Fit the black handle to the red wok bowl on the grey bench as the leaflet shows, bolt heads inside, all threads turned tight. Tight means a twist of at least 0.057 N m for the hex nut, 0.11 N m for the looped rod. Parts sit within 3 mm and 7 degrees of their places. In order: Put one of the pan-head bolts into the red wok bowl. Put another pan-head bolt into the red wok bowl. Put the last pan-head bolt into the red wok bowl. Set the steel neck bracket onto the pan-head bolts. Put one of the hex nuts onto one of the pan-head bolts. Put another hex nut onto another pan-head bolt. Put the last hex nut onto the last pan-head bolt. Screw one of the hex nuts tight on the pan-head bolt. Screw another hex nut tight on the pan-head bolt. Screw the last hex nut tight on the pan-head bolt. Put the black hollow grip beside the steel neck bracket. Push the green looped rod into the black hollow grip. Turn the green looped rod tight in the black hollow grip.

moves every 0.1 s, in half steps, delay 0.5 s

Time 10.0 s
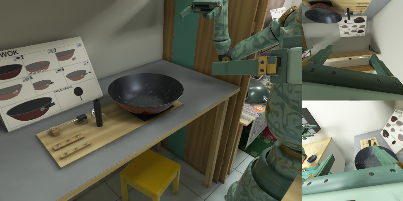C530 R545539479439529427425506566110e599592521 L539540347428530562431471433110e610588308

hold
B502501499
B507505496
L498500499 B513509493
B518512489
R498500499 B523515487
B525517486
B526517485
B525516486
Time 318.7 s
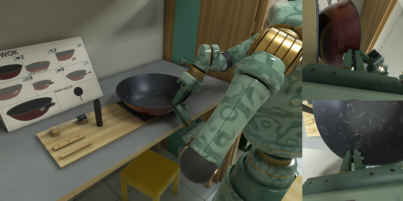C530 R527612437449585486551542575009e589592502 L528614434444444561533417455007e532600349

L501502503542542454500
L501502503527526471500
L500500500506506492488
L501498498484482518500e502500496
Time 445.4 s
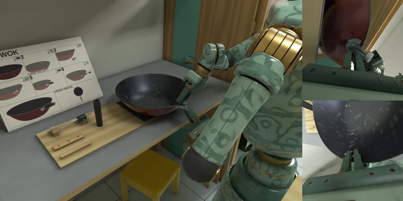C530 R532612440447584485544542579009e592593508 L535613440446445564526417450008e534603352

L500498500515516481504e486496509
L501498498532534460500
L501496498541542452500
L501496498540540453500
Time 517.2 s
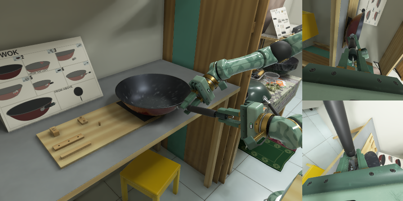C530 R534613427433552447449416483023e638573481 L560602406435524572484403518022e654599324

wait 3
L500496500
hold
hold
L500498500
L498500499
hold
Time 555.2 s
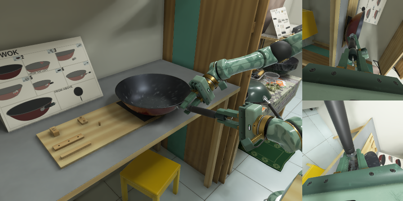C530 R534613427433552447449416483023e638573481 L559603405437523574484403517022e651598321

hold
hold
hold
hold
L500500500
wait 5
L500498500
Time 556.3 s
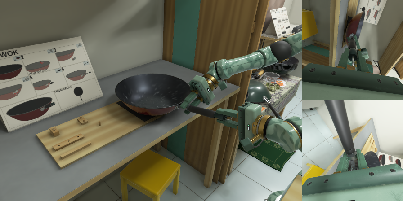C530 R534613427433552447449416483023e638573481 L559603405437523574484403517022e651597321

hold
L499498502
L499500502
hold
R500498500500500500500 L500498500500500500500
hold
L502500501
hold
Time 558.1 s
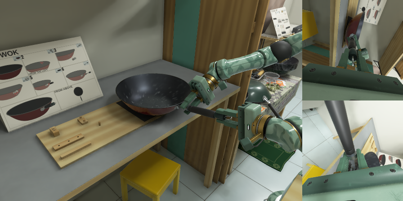C530 R534613427433552447449416483023e638573481 L559603405437523574486403519022e651597321

L500500500426526581500
L500500500426524581500
L500500500427524583500
L498498499427524583500
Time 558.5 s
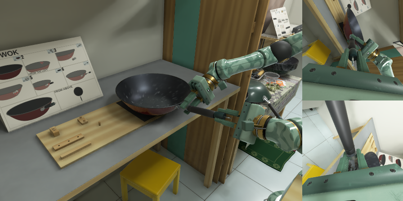C530 R534613427433552447449416483023e638573481 L559603406437523574541429557022e645592314

L498498499428524582500
L498498499427524583500
L499498502428524584500
L499498502429524583500
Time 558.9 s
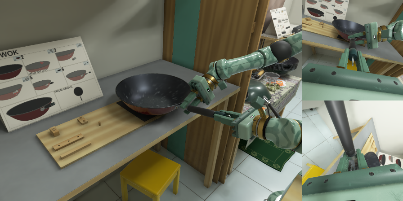C530 R534613427433552447449416483023e638573481 L559603406437523574577504564022e639585309

L499498502428524584500
L500498500428524584500
L499498502428524584500
L499498502429524583500
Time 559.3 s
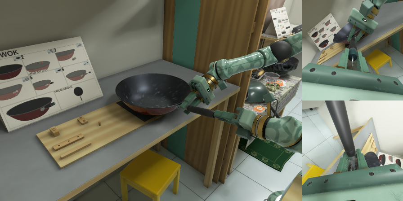C530 R534613427433552447449416483023e638573481 L559603406438523575559576526022e634579306

L499500502429526583500
L500500500432524577500
L500500500456514549500
hold
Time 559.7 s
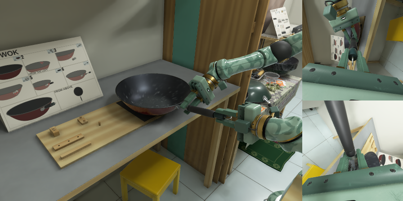C530 R534613427433552447449416483023e638573481 L559603406437523574501596471022e629574304

L500500500499500502500
hold
hold
L499500502472510533500
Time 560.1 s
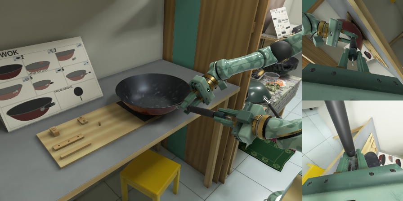C530 R534613427433552448449416483023e638573481 L559603406437523574443552436022e624568303

L499500502441520569500
L499500502428524582500
L499500502427524583500
L498500499427524583500e468458510
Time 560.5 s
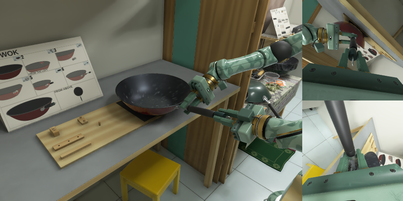C530 R534613427433552448449416483023e638573481 L559603406437523574438543434022e624567303

L498500499427524583500
L496500500428524582500
L497500501427524583500
L497498501428524584500
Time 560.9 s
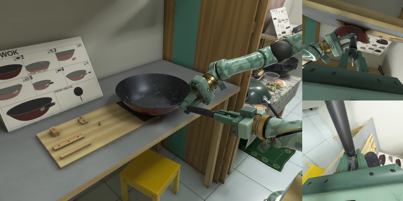C530 R534613427433552447449416483023e638573481 L559603406437523574423493437022e620562303

L497498501434522578500
L497498501457512552500
L497498501484504521500
hold
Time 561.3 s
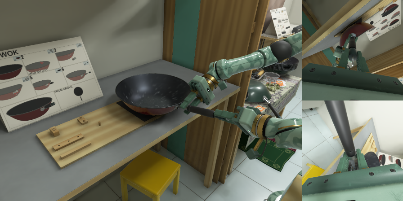C530 R534613427433552447449416483023e638573481 L559603406438523575436430468022e614554305

hold
L499496502502498501511
hold
L499498502
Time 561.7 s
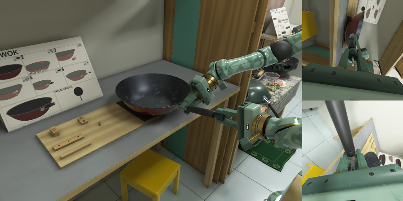C530 R534613427433552447449416483023e638573481 L559603406437524574488403521022e610549307

L500500500500500500500
hold
hold
L503498499505498496500
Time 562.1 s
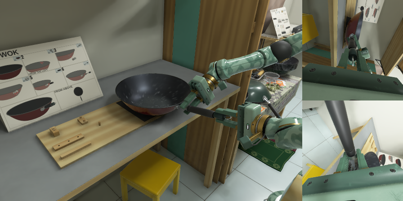C530 R534613427433552447449416483023e638573481 L559603406437524574489403522032e610548308

L503498499532488465500
L502498501561478431500e517524489
L501500498574474415500
L501500498577474414500
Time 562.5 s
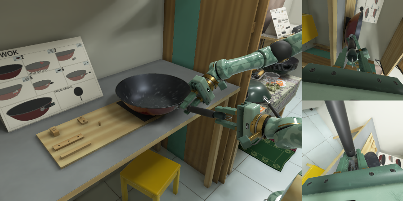C530 R534613427433552447449416483023e638573481 L558603406437523574489403522033e610549308

L501500498578474412500
L501498498578472412500
L501498498578472412500
L502498501578472412500
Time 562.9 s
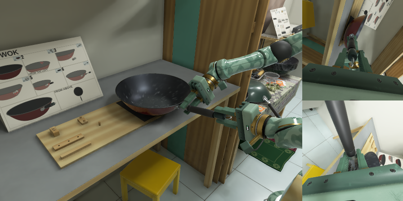C530 R534613427433552447449416483023e638573481 L559603406437523574463407497033e612551307

L502500501577472414500
L502500501577474414500
L503500499575474413500
L503498499575472413500
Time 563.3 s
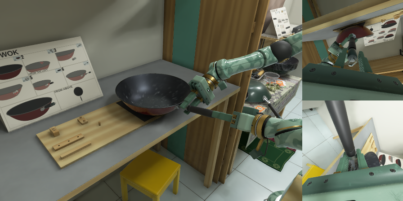C530 R534613427433552447449416483023e638573481 L558603406437523574424464446033e618559304

L502498501577472414500
L502500501577472414500
L500500500575474413500
L500498500575472413500
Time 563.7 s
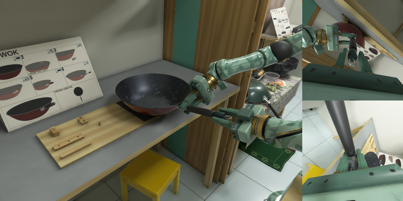C530 R534613427433552447449416483023e638573481 L558603406437523574442549435033e624568303

L502498501577472414500
L503500499577472414500
L503500499575474413500
L502498501575474413500
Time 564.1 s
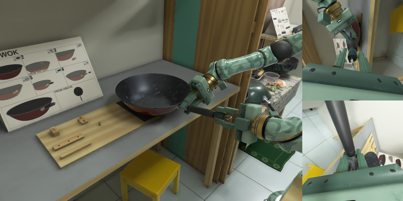C530 R534613427433552447449416483023e638573481 L558603406437523574503596473033e630575305

L502498501575472413500
L502500501575472413500
L502500501574472415500e520526517
L502500501577472414500
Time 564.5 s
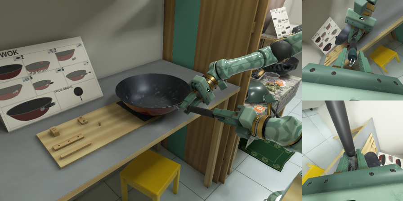C530 R534613427433552447449416483023e638573481 L558603406437523574563571532033e635581307

L500498500577474414500
L500498500575474413500
L502500501575472413500
L502500501575472413500
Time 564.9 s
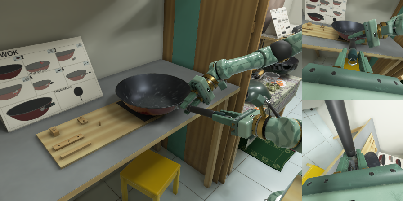C530 R534613427433552447449416483023e638573481 L558603406437523574575493566033e640586310

L502498501575472413500
L502498501571474417500
L503500499544484451500
L501500498516494483500
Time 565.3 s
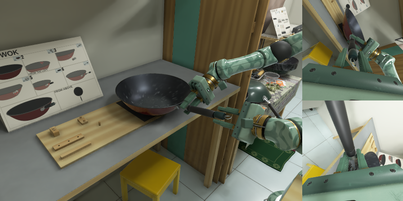C530 R534613427433552447448416483023e638573481 L558603406437523574531420551033e645592314

hold
hold
L500498500
L500498500500500500483
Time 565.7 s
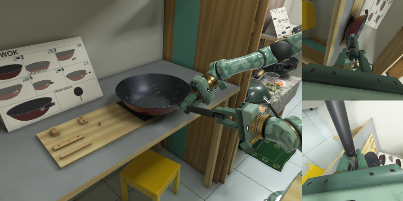C530 R534613427433552447449416483023e638573481 L559603406437524574465406500033e652599325

L500498500
hold
hold
L502500501495502506500
L500500500469510538493
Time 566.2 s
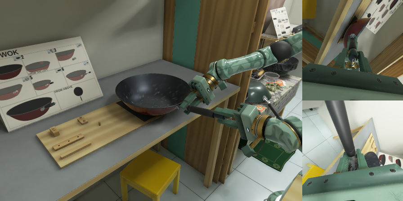C530 R534613427433552447448416483023e638573481 L558603406437523574458410493033e653600326

L500500500440522570504
L500498500426526585500
L500498500422528588500
L500498500422528588500
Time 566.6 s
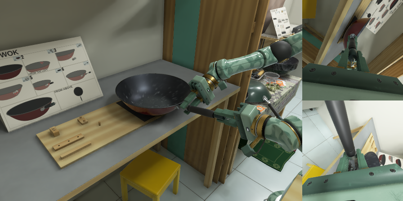C530 R534613427433552447448416483023e638573481 L558603406437523574458409493022e653600326

L500500500427526583500
L500500500444520563500
L500500500462514541500
L500500500473510529500
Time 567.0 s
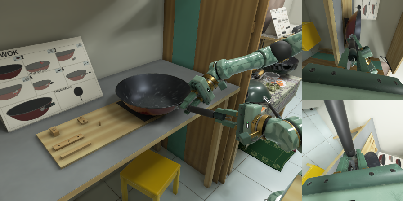C530 R534613427433552447448416483023e638573481 L558603406437523574510408537022e649596319

L500500500474508527500
L500500500473508529500
L500500500472510533500
L500498500454516553500
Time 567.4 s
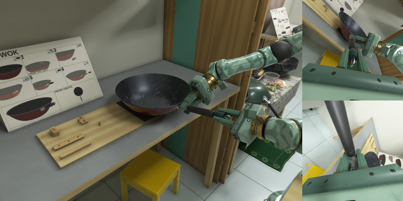C530 R534613427433552447448416483023e638573481 L558603406437523574559452565022e642589312

L500498500438522571500
L500498500445518561500
L500500500464512542500
L500500500473508531500
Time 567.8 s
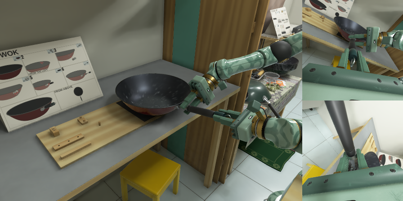C530 R534613427433552447448416483023e638573481 L558603406437523574571480567022e640587310

L500498500473508529500
L500498500476508528500
L500498500473508533500
L500498500454516553500
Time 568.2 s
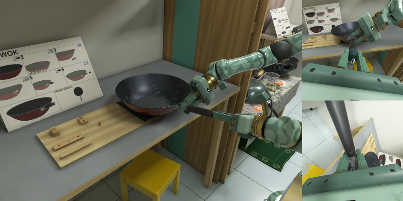C530 R534613427433552447448416483023e638573481 L558603406437523574576536553022e636583308

L498498499435522576500
L498498499425526587500
L500498500424526589500
L500498500425526587500
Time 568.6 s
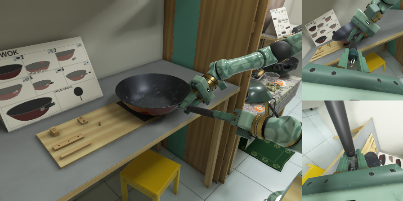C530 R534613427433552447448416483023e638573481 L558603406437523574569561539022e635581307

L500498500425526587500
L500498500424526589500
L500498500424528589500
L500498500425528587500
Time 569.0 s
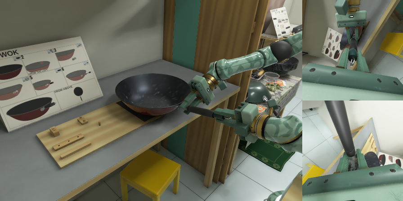C530 R534613427433552447448416483023e638573481 L558603406437524574533594498022e631577305

L500498500425526587500
L500498500425526587500
L500498500422526588500
L500498500422526588500
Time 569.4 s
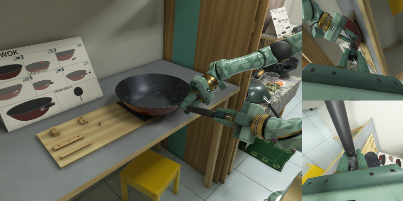C530 R534613427433552447448416483023e638573481 L558603406437523574458570442022e626571304

R502500501 L498498499422526588500
L497498501425526587500
L497498501429524583500e472462515
L497498501456514554500
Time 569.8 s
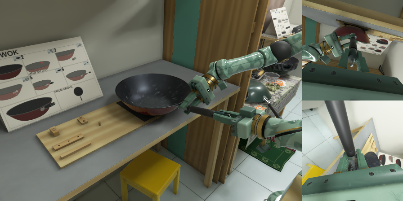C530 R534613427433552447448416483023e638573481 L558603406437523574422491437022e620563303

hold
L500498500498498504500
hold
hold
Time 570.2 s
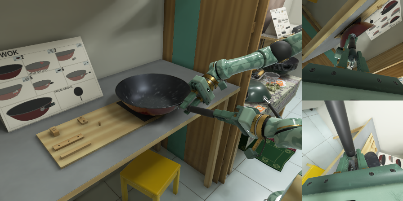C530 R534613427433552447448416483023e638573481 L558603406438524575439425473022e614555305

L500496500503498499511
hold
hold
L502500501500500500500
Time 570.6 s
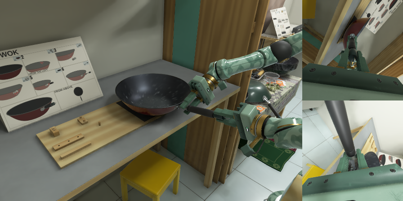C530 R534613427433552447448416483023e638573481 L558603406437524574458409493022e612552306

L502500501505498494500
L502500501532490465500
L502500501561478431500
L501500498574474415500
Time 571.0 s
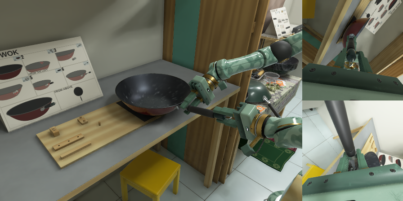C530 R534613427433552447449416483023e638573481 L558603406437523574458410492033e612552306

L501500498578474412500
L501500498577472414500
L500498500576472411500
L502498501575474413500
